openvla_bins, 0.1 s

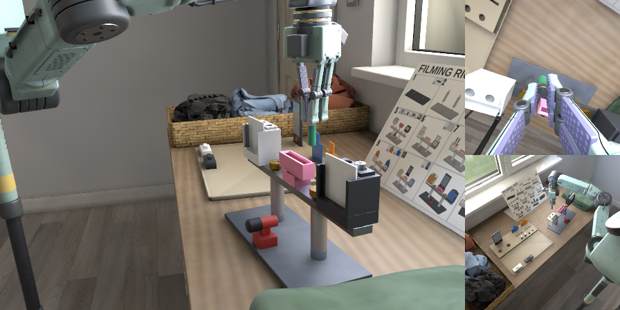R 142 -76 774, 5 95 29, 64 19 -74, 12. Base. Camera 376, -5 -96 -29

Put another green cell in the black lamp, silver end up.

129 126 106 128 128 128 0 128 128 128
